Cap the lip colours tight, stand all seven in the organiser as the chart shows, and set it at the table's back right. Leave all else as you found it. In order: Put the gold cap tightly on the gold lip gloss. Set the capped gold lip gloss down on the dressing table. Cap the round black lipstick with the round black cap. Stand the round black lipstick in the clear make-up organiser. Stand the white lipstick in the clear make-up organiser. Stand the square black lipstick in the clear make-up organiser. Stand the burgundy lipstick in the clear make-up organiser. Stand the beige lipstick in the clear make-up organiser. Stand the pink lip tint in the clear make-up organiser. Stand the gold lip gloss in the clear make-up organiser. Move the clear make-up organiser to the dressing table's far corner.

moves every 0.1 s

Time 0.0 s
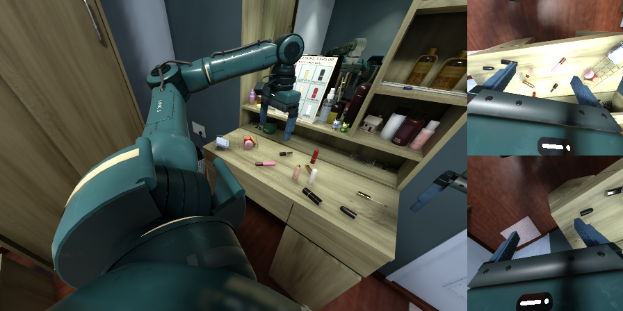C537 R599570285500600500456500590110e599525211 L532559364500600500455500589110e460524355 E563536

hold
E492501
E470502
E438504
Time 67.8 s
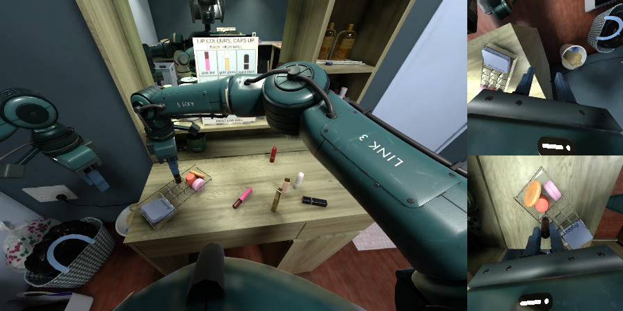C542 R454591337501600500535500406018e522525310 L408585316500600500409500541042e369542253 E493541

R500520500
R500516500
R500511500
R500505500
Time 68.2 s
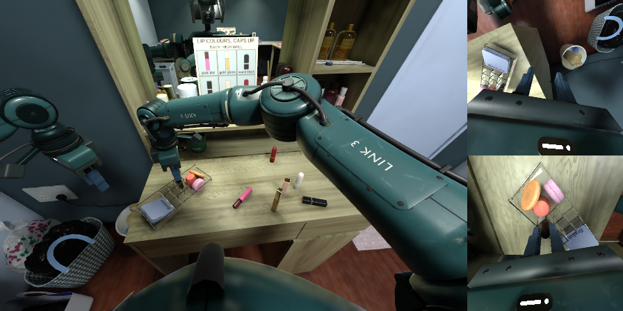C542 R454599337500600500535500406018e522528310 L408585316500600500409500541042e369542253 E493541

hold
hold
R500502500500500500510
R500499500500500500505
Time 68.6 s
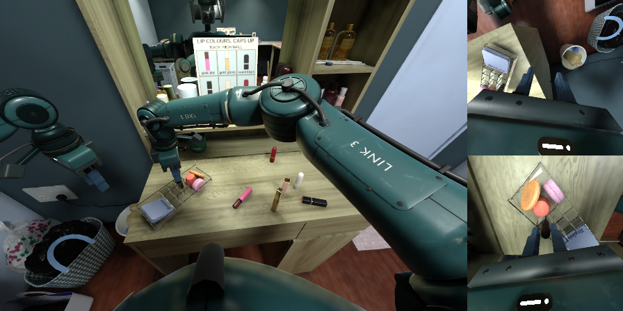C542 R454599337500600500535500406027e522528310 L408585316500600500409500541042e369542253 E493541

R500489500
R503478500500500500517
R519474500
R537477500500501500500
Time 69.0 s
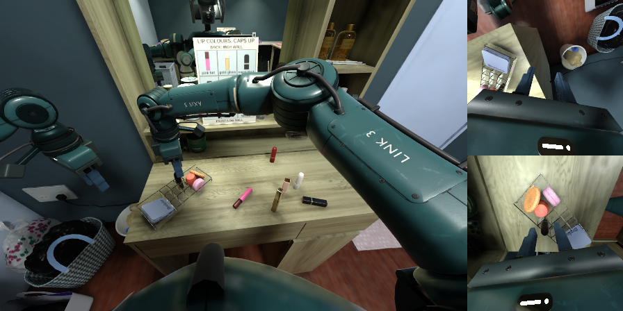C542 R457592337501600500535500406035e526524311 L408585316500600500409500541042e369542253 E493541

R553484500
R560492499500501500500
R563496499499502500500
R563497500
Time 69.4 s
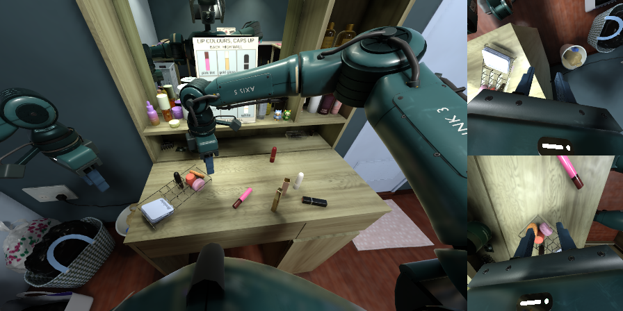C542 R480587337500600501533501406044e550515314 L408585316500600500409500541042e369542253 E493541

R563497500
R563497500500501499500
R564497500500502499500
R563497499
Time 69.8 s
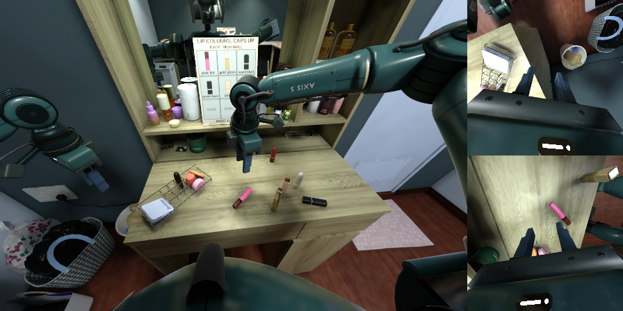C542 R507586337500600501531501405044e575512311 L408585316500600500409500541042e369542253 E493541

R563496500499501500500e555498478
R563496500499501500500
R562496500
R562498500500502499500
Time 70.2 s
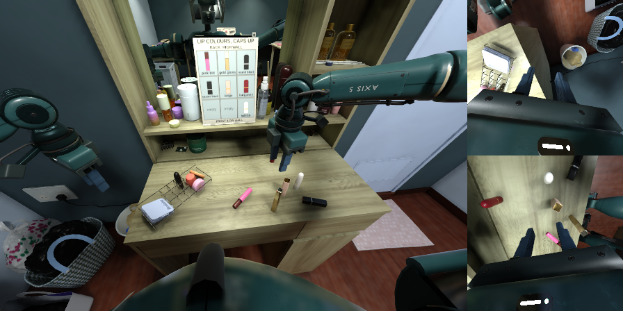C542 R533584337500600500530500405044e598513301 L408585316500600500409500541042e369542253 E493541

R559499500
R554501500500501500500
R535508500
R516514500
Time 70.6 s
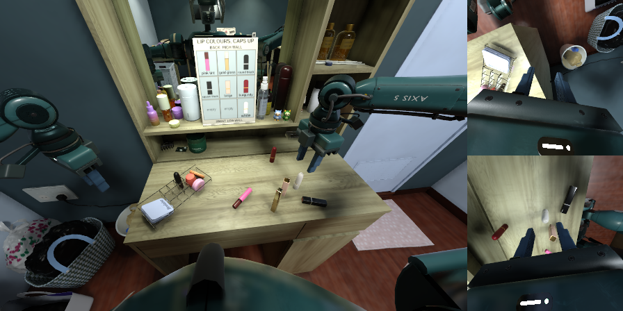C542 R555586336499600500528501404044e613519290 L408585316500600500409500541042e369542253 E493541

R504511500
hold
R500501500
hold
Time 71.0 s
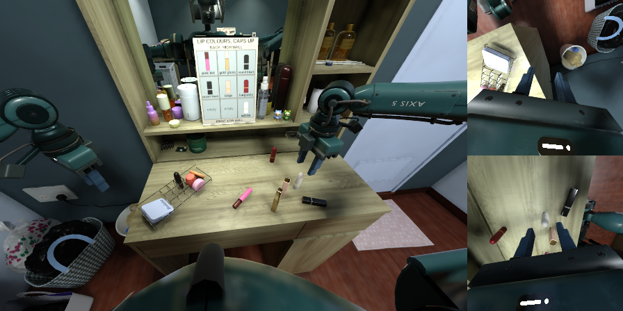C542 R556588336500600500528500404044e613520289 L408585316500600500409500541042e369542253 E493541

hold
hold
R498508500500500500492e497499503
R497517501e495501506
R497520500
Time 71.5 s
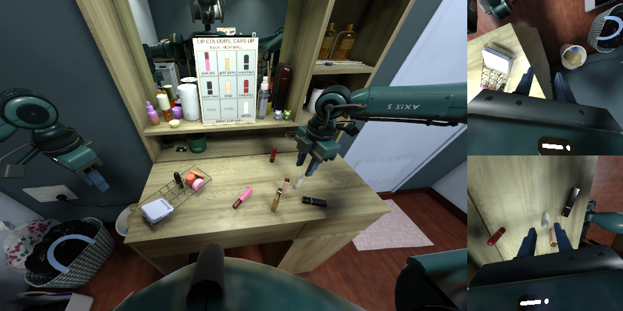C542 R555592337500600500528500404036e612520291 L408586316500600500409500541042e369542253 E493541

R498519500499501500500
R499517500
R500514500500500500500
R500508499
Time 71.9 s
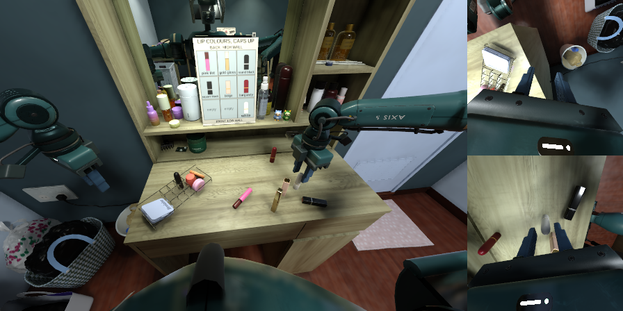C542 R555599337500600499528499404036e611523293 L408586316500600500409500541042e369542253 E493541

R500503500
hold
R500500500500500500464
hold
